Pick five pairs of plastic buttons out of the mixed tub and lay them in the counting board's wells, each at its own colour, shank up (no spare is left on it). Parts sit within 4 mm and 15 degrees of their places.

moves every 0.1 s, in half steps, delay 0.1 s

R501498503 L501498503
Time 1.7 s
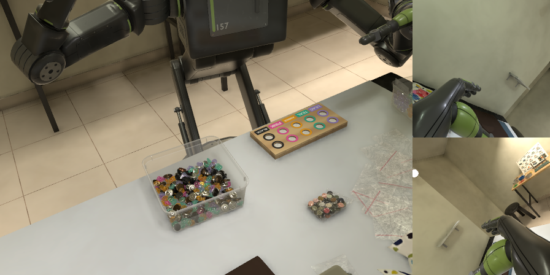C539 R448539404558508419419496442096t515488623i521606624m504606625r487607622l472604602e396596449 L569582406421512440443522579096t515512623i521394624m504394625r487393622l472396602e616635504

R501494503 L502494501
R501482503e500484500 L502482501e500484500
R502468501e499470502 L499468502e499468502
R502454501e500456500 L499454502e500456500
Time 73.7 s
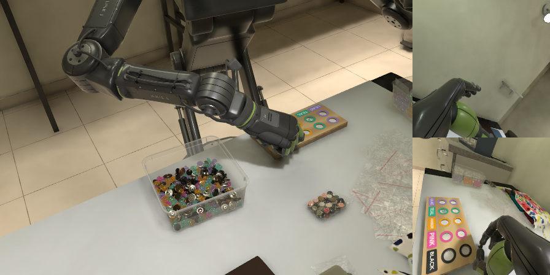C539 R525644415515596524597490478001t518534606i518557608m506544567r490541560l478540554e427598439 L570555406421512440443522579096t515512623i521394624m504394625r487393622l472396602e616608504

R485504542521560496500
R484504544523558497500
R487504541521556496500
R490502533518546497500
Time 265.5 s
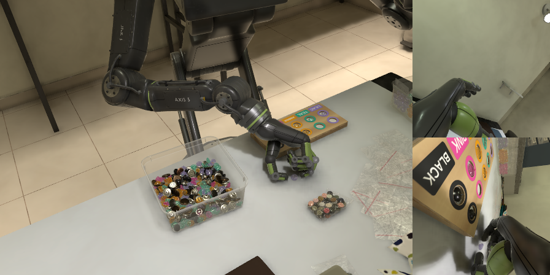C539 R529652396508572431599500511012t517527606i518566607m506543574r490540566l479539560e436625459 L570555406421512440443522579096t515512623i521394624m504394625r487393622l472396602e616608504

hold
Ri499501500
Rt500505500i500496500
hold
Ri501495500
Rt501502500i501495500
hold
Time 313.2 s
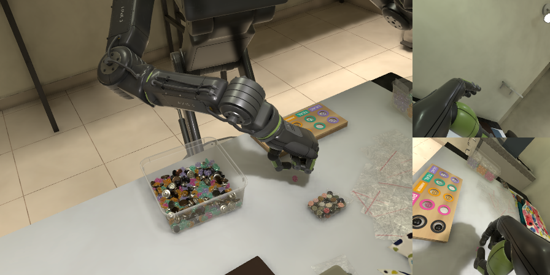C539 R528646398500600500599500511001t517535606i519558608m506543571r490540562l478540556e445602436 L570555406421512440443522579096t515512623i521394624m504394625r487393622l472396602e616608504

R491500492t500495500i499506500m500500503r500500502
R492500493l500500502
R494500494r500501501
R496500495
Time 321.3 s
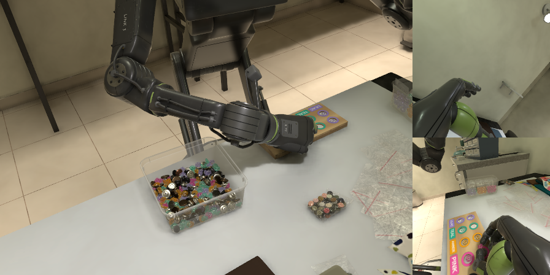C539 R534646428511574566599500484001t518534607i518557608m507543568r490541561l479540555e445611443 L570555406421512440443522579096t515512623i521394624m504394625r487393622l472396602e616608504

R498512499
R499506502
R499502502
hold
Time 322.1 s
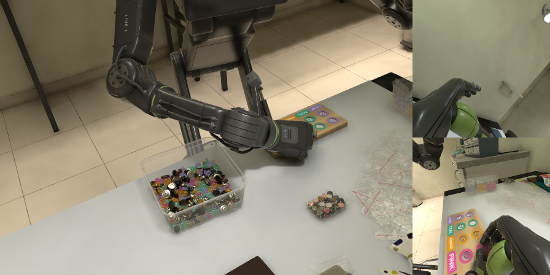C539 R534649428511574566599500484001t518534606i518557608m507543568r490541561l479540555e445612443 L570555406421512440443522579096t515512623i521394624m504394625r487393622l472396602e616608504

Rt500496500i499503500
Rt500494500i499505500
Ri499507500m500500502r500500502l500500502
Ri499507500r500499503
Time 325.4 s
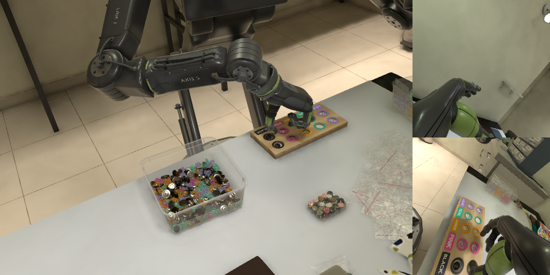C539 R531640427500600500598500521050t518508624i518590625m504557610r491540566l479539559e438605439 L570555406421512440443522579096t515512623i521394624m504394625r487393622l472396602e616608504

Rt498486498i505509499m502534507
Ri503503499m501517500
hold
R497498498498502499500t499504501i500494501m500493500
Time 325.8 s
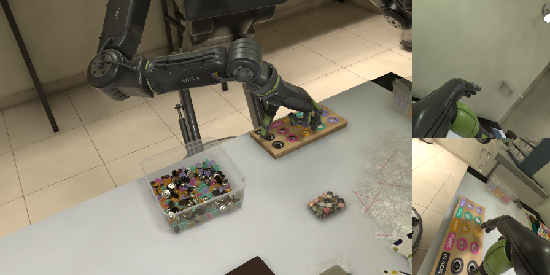C539 R531640427500600500598500521096t516488623i524605625m506604625r491540566l479539559e438605439 L570555406421512440443522579096t515512623i521394624m504394625r487393622l472396602e616608504

R488494488492508493500t499511501i500485501m500488500
R476488477488516486500t500514501m500488500
R460480458478528478500t500512500i500490500m500488500
R446474442472538472500t500511500i500489500m500488500
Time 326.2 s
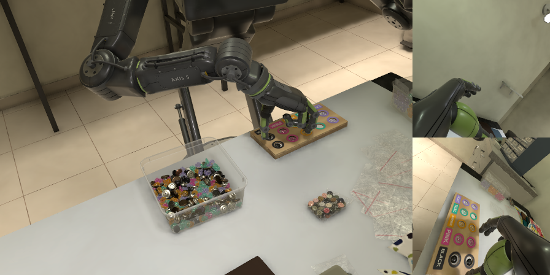C539 R528639422507600493599494512075t515501625i523591626m506592625r491540566l479539559e433605441 L570555406421512440443522579096t515512623i521394624m504394625r487393622l472396602e616608504

R436470435475544471500t500512500i500489500m500488500
R429468431481546477500t500511500i500489500m500488500
R427468431489546484500t500510500i500488500m500488500
R422468431495548488500t500509500i500493500m500495500
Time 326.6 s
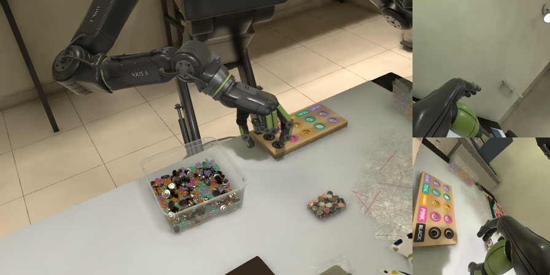C539 R514632407518594472595476482046t515515625i523577626m506576625r491540566l479539559e415606450 L569555406421512440443522579096t515512623i521394624m504394625r487393622l472396602e616608504

R417474432501548491500t500509500i500494500m500495500
R413480435506548494500t500503499i500496499m500497499r499500499
R413490439514548499500t501514496i499489497m500489497r500500497l500500498
R411496443524548503500t500505499i500497499m500498499r500500499l501500500
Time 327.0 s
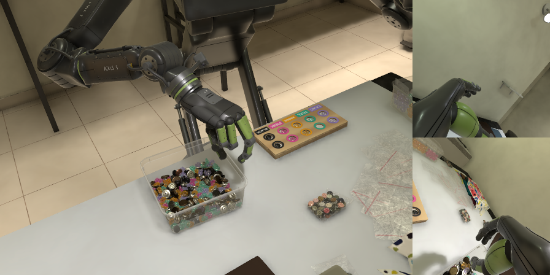C539 R498628394514594468584471453031t515523624i523569625m506570625r490540566l479539559e406603455 L569555406421512440443522579096t515512623i521394624m504394625r487393622l472396602e616608504

R413498447534544506500t501512498i500496499m500496499r500501498l500500498
R416498453539540509500t499495502i501505502m500504502r500500502l500500501
R434496466534532509500
R457496479525522505500
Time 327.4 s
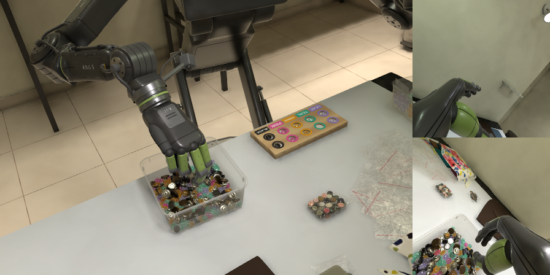C539 R476628382502600491561492421021t515530623i524566625m506566625r490540565l479539559e404599453 L569555406421512440443522579096t515512623i521394624m504394625r487393622l472396602e616608504

R480496491512510503500
R492496498
hold
R501498503500500500500
R502498504500498500500t500501500i500499500m500499500
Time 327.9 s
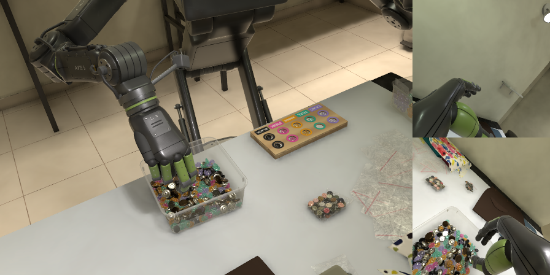C539 R472628380500600500556500417027t515526624i524568626m506568625r490540566l479539559e405597451 L569555406421512440443522579096t515512623i521394624m504394625r487393622l472396602e616608504

R504502509500486496500
R505506519501472491500
R505512531501456487500
R510516538501442479500
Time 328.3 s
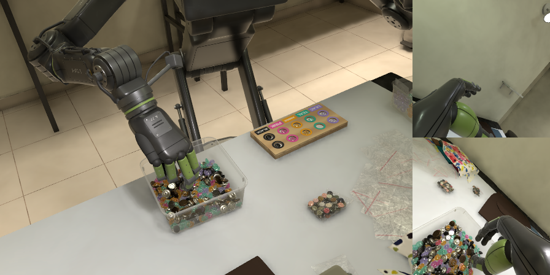C539 R473629383504600501567498426025t515526624i524567626m506567625r490540566l479539559e404597452 L569555406421512440443522579096t515512623i521394624m504394625r487393622l472396602e616608504

R511518541500436477500
R509516540500436477500
R512516539502436478500
R512518539501434479500
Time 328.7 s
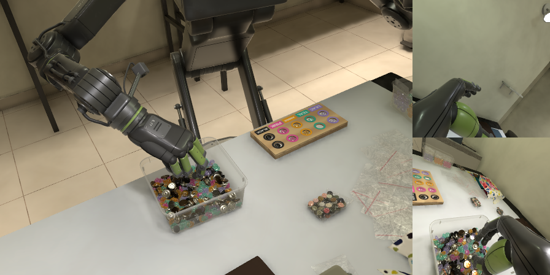C539 R476633391519598506592485464025t515526624i524567626m506567625r490540566l479539559e402599455 L569555406421512440443522579096t515512623i521394624m504394625r487393622l472396602e616608504

R510516538501434479500
R507516539501434479500
R507518539501436479500
R508516537501438479500
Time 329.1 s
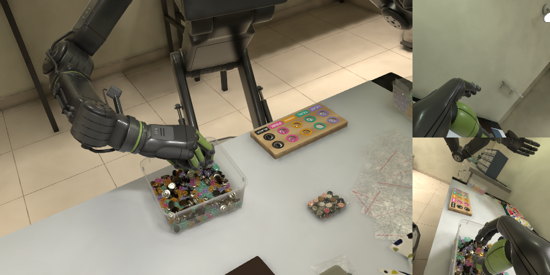C539 R478638400528594519595470511025t515526624i524567626m506567625r490540566l479539559e410604452 L569555406421512440443522579096t515512623i521394624m504394625r487393622l472396602e616608504

R506512529500450484500
R504508521500464488500
R502504513500480496500
hold
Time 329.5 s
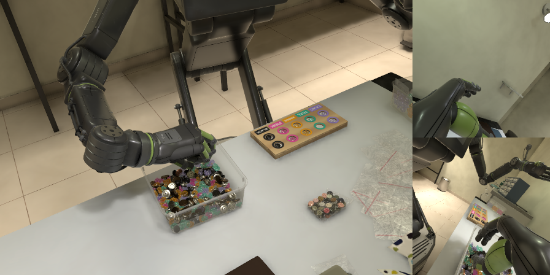C539 R480640406531591529582459540025t515527624i524567626m506567625r490540566l479539559e419606447 L569555406421512440443522579096t515512623i521394624m504394625r487393622l472396602e616608504

hold
hold
R501512503t500505500i500494500m500495500
R504522505
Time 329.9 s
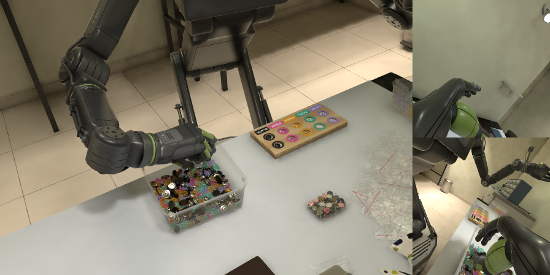C539 R480641406531591529581459542025t515527624i524567626m506567625r490540566l479539559e420605447 L569555406421512440443522579096t515512623i521394624m504394625r487393622l472396602e616608504

R504526505t500505500i500493500m500495500
R504522505t500504500i500494500m500495500
R502516504t501504500i500494500m500495500
R502510504t501504500i500493499m500495500
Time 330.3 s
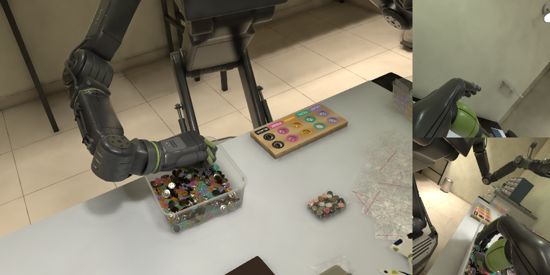C539 R480646407530591529581459541011t514533624i524559626m506561625r490540566l479539559e421607447 L569555406421512440443522579096t515512623i521394624m504394625r487393622l472396602e616608504

R502508504t500504500i500498499m500495500
Rm500499500
Rt500504500
R501508505t500505500
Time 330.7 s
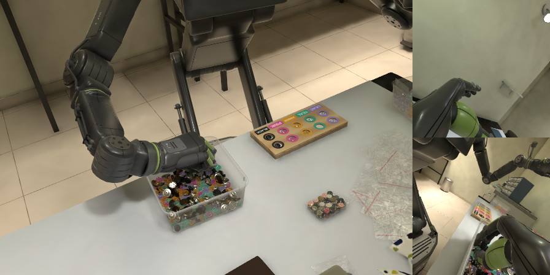C539 R480646407530591529581459542005t515537624i524557625m506558626r490540566l479539559e421607447 L569555406421512440443522579096t515512623i521394624m504394625r487393622l472396602e616608504

hold
R501506505t500501500m500497499
R501498503t500505498i499496499m500495498r500500498l500500499
R499490502t500507497i498495498m500494497r500500497l500500497e495492497
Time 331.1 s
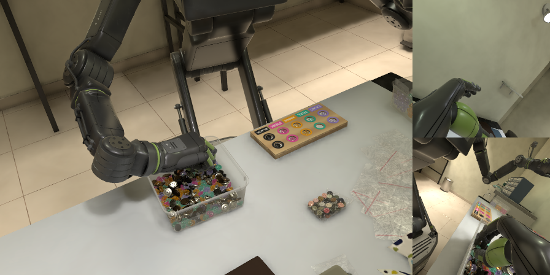C539 R481647407530591529581459542004t515539625i525558626m506559626r490540566l479539559e421607447 L569555406421512440443522579096t515512623i521394624m504394625r487393622l472396602e616608504

R497478501t500508497i498495498m500494497r500500497l501500497
R494466499i499495499r500500497
R492462498m500496499r500500497l501501498
R493462496
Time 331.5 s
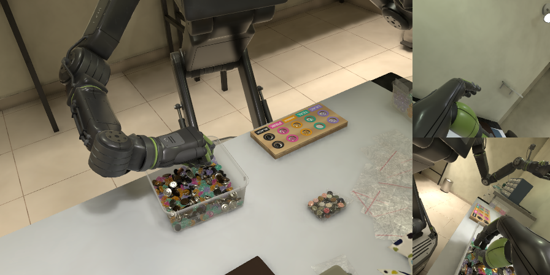C539 R480642406530591529581459542002t515539624i524556626m506557625r490540562l479539556e420606447 L569555406421512440443522579096t515512623i521394624m504394625r487393622l472396602e616608504

R497476498r500500497l500500498
Rl500500498
hold
Rr499501498l500501499
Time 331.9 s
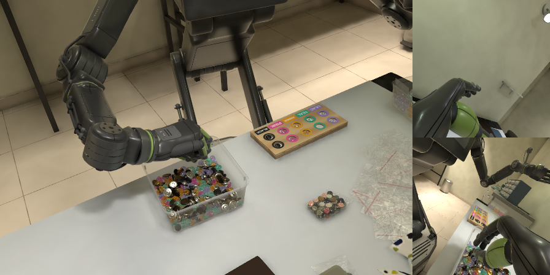C539 R479638406530591529581459541002t515539624i524556626m506557626r491540559l479540553e419604446 L569555406421512440443522579096t515512623i521394624m504394625r487393622l472396602e616608504

R502496501
R504488500497506501500
R511480502493516500500
R521476501488536500500r500502499l500500499
R533474499485552498500
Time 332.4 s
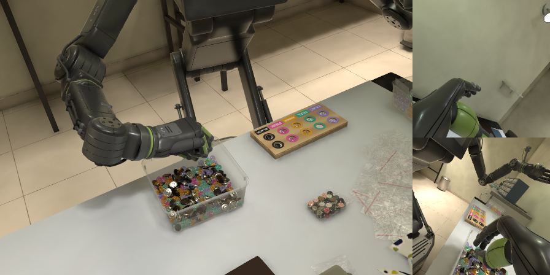C539 R480636405532591525584461538002t515539624i524556626m506557626r490541558l478541553e417604447 L569555406421512440443522579096t515512623i521394624m504394625r487393622l472396602e616608504

R539472497488560497500
R543474498492564498500
R546478497499566497500
R547482495504566498500
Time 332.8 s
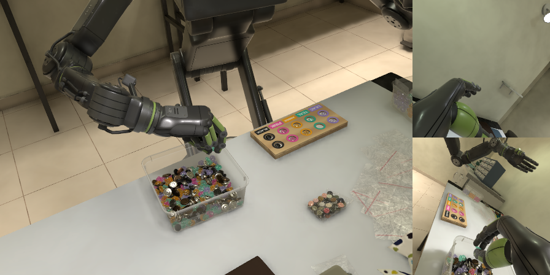C539 R488631403537593502593463503002t515539624i524556626m506557626r490542557l478541552e406606458 L569555406421512440443522579096t515512623i521394624m504394625r487393622l472396602e616608504

R547486495509566501500
R549492496513564501500
R550500497513564501500
R553510496513564501500
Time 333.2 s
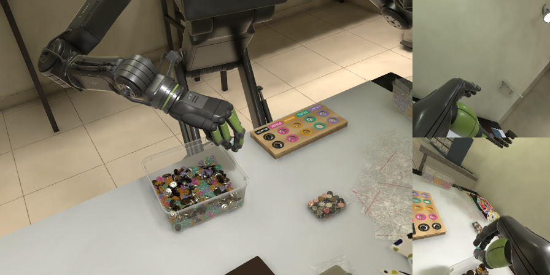C539 R497628402535593491586464463002t515539624i524556626m506557626r490542557l478541552e404607460 L569555406421512440443522579096t515512623i521394624m504394625r487393622l472396602e616608504

R553520496512564503500
R553526496512566503500
R553526496511566504500
R553526496514566508500
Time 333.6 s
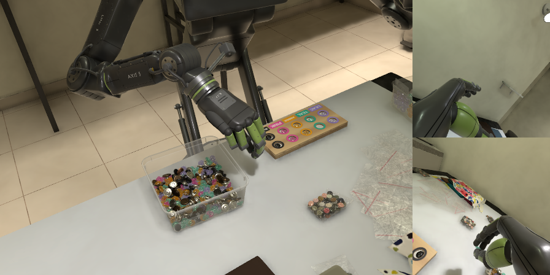C539 R509632400528595486554472421002t515539624i524556626m506557626r490542557l478541552e420619461 L569555406421512440443522579096t515512623i521394624m504394625r487393622l472396602e616608504

R553524496517564510500
R552526498520562514500
R551526500522560518500e624490471
R549524499521556519500e617472467
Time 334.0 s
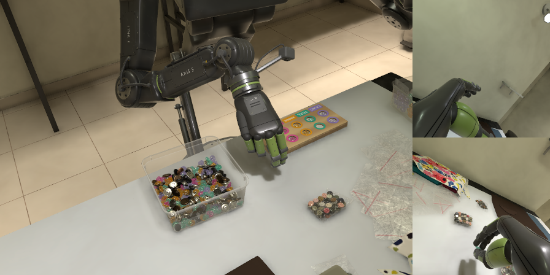C539 R520639400516598488513486402002t515539624i524556626m506557626r490542557l478541552e447628460 L570555406421512440443522579096t515512623i521394624m504394625r487393622l472396602e616608504

R538516499517546519500e599472477
R527510502512532514500
R512504503508516507500
hold
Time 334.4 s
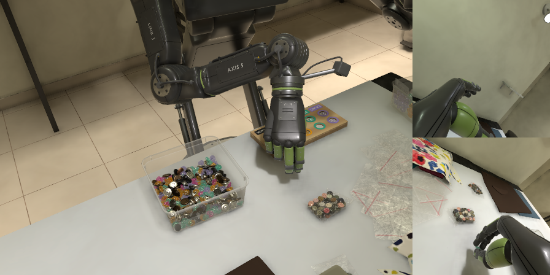C539 R528644400501600499480499402002t515539624i524556626m506557626r490542557l478541552e468622455 L570555406421512440443522579096t515512623i521394624m504394625r487393622l472396602e616608504

hold
hold
R499506502
R499512502
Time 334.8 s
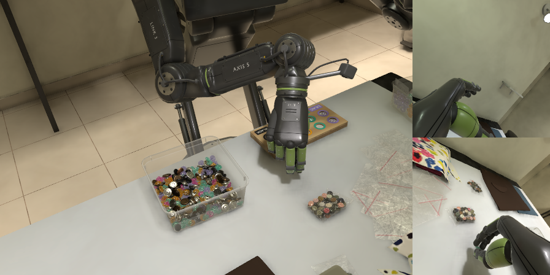C539 R529644400500600500477500403002t515539624i524556626m506557626r490542557l478541552e470622455 L569555406421512440443522579096t515512623i521394624m504394625r487393622l472396602e616608504

R497516501
R497516501
R497512501
R499506502t501507498
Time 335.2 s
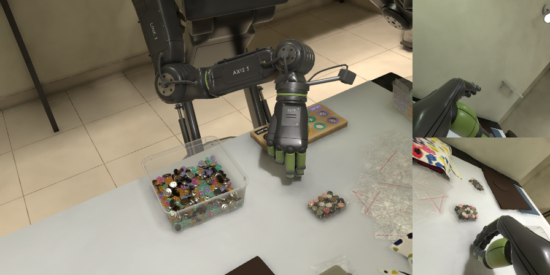C539 R529647400500600500478500403002t515539624i524556626m506557626r490542557l478541552e469623456 L570555406421512440443522579096t515512623i521394624m504394625r487393622l472396602e616608504

R499502502
hold
hold
hold
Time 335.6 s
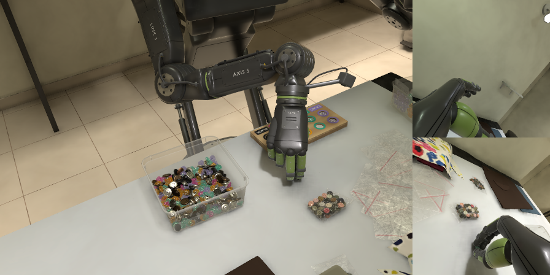C539 R529648400500600500478500403002t515539624i524556626m506557626r490542557l478541552e469623456 L570555406421512440443522579096t515512623i521394624m504394625r487393622l472396602e616608504

Rt501504499i500498499m500498499
Rt499500500i500499500m500499500
Rt500498500i500502500m500502500
Rt500496500i500504500m500505500
Rt500491499i500510499m500510499r500500502l500500502
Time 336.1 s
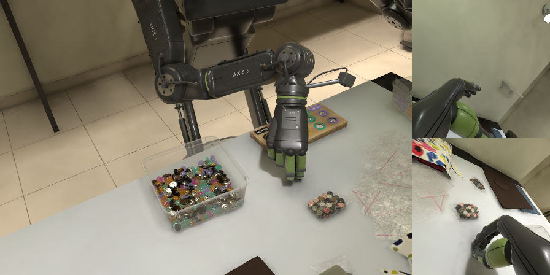C539 R529648400500600500478500403004t515538625i524556626m506557626r490542557l478541552e469623456 L570555406421512440443522579096t515512623i521394624m504394625r487393622l472396602e616608504

Rt500492500i500508500m500507500
Rm500503500r500497504l501498505
Rr500497504l500499503
Rr500498504l500500503
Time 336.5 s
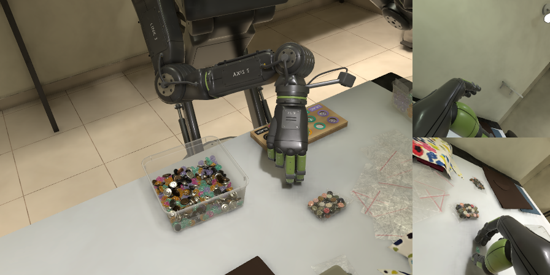C539 R529648400500600500478500403021t515529624i524565626m506566626r490541560l478540555e469623456 L570555406421512440443522579096t515512623i521394624m504394625r487393622l472396602e616608504

Ri499500500l500500502
Rr500500502
Rr500500502l501500501
Rl501500501
Rr500501501
Rr500501501l500499501
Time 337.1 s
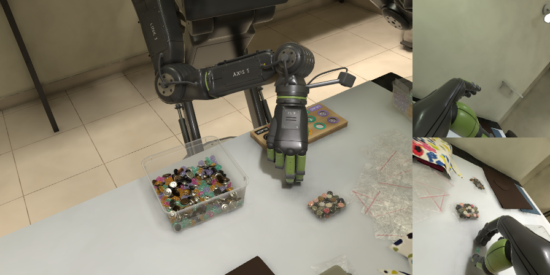C539 R529648400500600500478500403022t515529625i523565626m506565626r490540565l479540559e469623456 L570555406421512440443522579096t515512623i521394624m504394625r487393622l472396602e616608504

hold
R497496501
hold
R497492501
R497486501
R500478504
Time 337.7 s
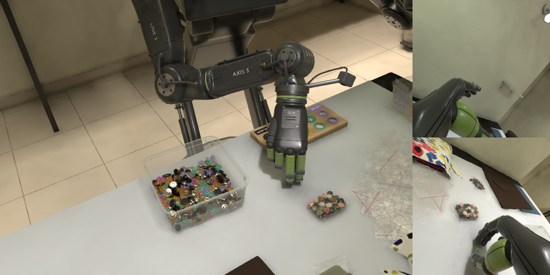C539 R529648400500600500478500403022t515529625i523565626m506565626r490540566l478539559e469623456 L570555406421512440443522579096t515512623i521394624m504394625r487393622l472396602e616608504

R501472510
R500468512
R500466512
R501474510
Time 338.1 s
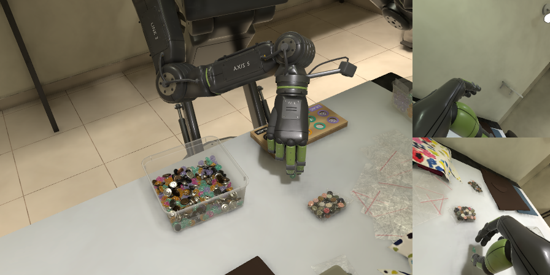C539 R529643401500600500478500403022t515529625i523565626m506565626r490540566l478539559e470622455 L570555406421512440443522579096t515512623i521394624m504394625r487393622l472396602e616608504

R499488506
hold
hold
hold
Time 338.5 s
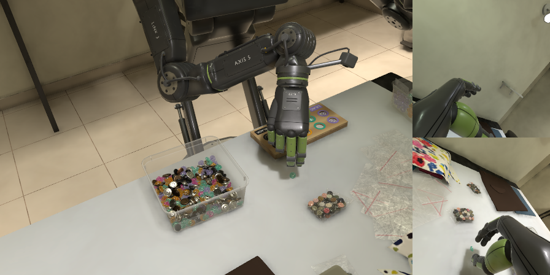C539 R529639403500600500478500403022t515529625i523565626m506565626r490540566l478539559e471622455 L570555406421512440443522579096t515512623i521394624m504394625r487393622l472396602e616608504

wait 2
Rt500496501i500505501m500496497
Rt499484502i498519502m499484485
Rt499470501i495531501m499479468
Rt500466498i495530498m499484457
Rt501475496i494520495m501494470
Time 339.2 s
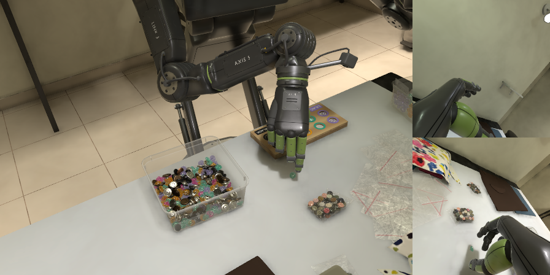C539 R529639403500600500478500403040t514512627i521586628m505548608r490540566l478539559e471622455 L570555406421512440443522579096t515512623i521394624m504394625r487393622l472396602e616608504

Ri496509497
Rm501500495
Rm500501496
Rt500505501i500494501
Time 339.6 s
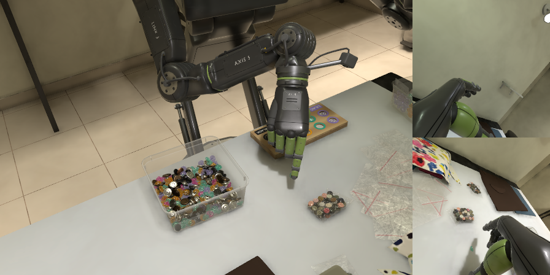C539 R529639403500600500478500403070t515488623i515604624m506542577r490540566l478539559e471622455 L570555406421512440443522579096t515512623i521394624m504394625r487393622l472396602e616608504

R497498501499498502500t500512501i500488501
R497498501498496503500t500514501i500486500
R498498499499492506500t500512497i500488492
R498496499498488508500t500511491i501487483
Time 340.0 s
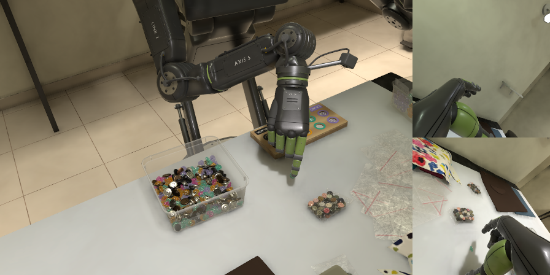C539 R529639403499600500479499402054t515499624i515592625m506543574r490540566l478539559e471621455 L570555406421512440443522579096t515512623i521394624m504394625r487393622l472396602e616608504

R497496501497484510500t501513483i501489484
R496498502497480512500i501490491
R496498500496478514500t500511491i501489498
R496498500495478516500t500510497i500495500
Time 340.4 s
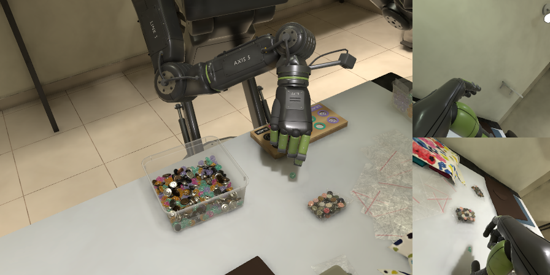C539 R529639402491600497491497400030t517515609i516576608m506543574r490540566l478539559e469621453 L570555406421512440443522579096t515512623i521394624m504394625r487393622l472396602e616608504

R496498500495476516500t501510499i501495500
R496498500496476514500t500500499i500498499
R496500500496478514500t500504498i501491496m500500497r500500498l501501498
R497502501496478514500t500499500i500498500m501500500r500500501l501500500e488488486
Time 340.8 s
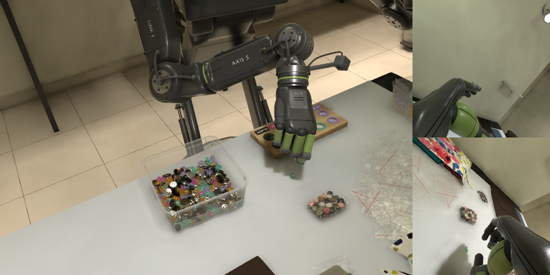C539 R528639402481598492509493401016t517525606i517568607m506543574r490540566l478539559e466619451 L570555406421512440443522579096t515512623i521394624m504394625r487393622l472396602e616608504

R497502501496478514500t501502501m500500501r500500501l500500501
R496506500496478514500t500501500i500499501m500500501r500500501l500500501
R496510500496478514500t501509497i502491496m500500498r500500497l500501498
R496512500496478514500t500502500i500498500m500501500r500500499l500500499
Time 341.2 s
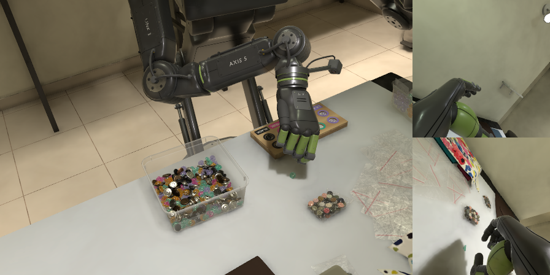C539 R528640401472595485527493404013t517526606i518565607m506543574r490540566l479539560e463618449 L570555406421512440443522579096t515512623i521394624m504394625r487393622l472396602e616608504

R498514499496478514500t500499501i499504502m500500501r500500501l500500501
R497514501496478514500
R496516500497476517500r500500501
R496514500495476516500
